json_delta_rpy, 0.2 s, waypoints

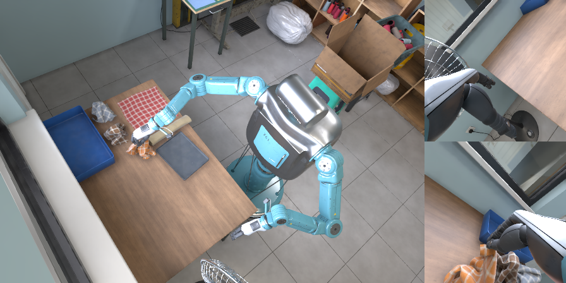R 657 -409 162, 24 -6 -97, 93 -26 25, 0, tips 17 41 125, 21 48 125, 7 48 126. L 492 230 105, 7 -2 -100, -96 25 -7, 96, tips 15 12 123, 21 -106 124, 5 -106 126. Base. Camera 948 261 1505, -39 -31 -87, -78 61 13

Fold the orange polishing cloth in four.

{"right": {"position": {"x": -4.5, "y": -2.6, "z": 20.2}, "rotation": {"roll": -0.9, "pitch": -2.9, "yaw": 0.5}, "thumb": {"thumb_x": 1.5, "thumb_y": 28.5, "thumb_z": -13.1}, "index": {"index_x": -2.5, "index_y": -17.0, "index_z": -8.0}, "middle": {"middle_x": -2.1, "middle_y": -10.7, "middle_z": -5.9}}, "left": {"position": {"x": 0.0, "y": 0.1, "z": 0.0}, "thumb": {"thumb_x": 0.8, "thumb_y": 0.3, "thumb_z": -0.2}, "index": {"index_x": -0.1, "index_y": -0.1, "index_z": 0.1}, "middle": {"middle_x": 0.0, "middle_y": 0.2, "middle_z": 0.0}}, "base": {"forward": -0.1, "left": 0.0, "turn_left": 0.0}}
